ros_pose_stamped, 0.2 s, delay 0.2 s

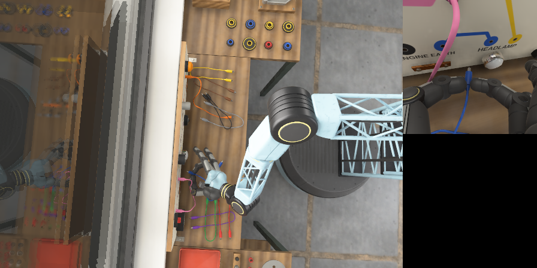R 817 159 58, 69 -32 -64, -32 -94 13, 4, tips 0 -17 158, 30 98 174, 0 10 161, -30 106 171. Base. Camera 793 118 1467, 0 -9 -100, -100 -3 1
pose: {position: {x: 0.8174, y: 0.1585, z: 0.0585}, orientation: {x: 0.898, y: -0.122, z: 0.403, w: 0.125}}
gripper: {position: 0.0041}
thumb: {thumb_x: 0.0000, thumb_y: -0.0172, thumb_z: 0.1580}
index: {index_x: 0.0303, index_y: 0.0984, index_z: 0.1743}
middle: {middle_x: 0.0000, middle_y: 0.0102, middle_z: 0.1609}
ring: {ring_x: -0.0303, ring_y: 0.1058, ring_z: 0.1708}
base: {forward: 0.0000, left: 0.0000, turn_left: 0.000}

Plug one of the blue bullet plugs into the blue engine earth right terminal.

pose: {position: {x: 0.8251, y: 0.1862, z: 0.0930}, orientation: {x: 0.913, y: -0.056, z: 0.390, w: 0.101}}
gripper: {position: 0.0000}
thumb: {thumb_x: 0.0000, thumb_y: -0.0057, thumb_z: 0.1521}
index: {index_x: 0.0303, index_y: 0.0961, index_z: 0.1757}
middle: {middle_x: 0.0000, middle_y: -0.0083, middle_z: 0.1494}
ring: {ring_x: -0.0303, ring_y: 0.1005, ring_z: 0.1741}
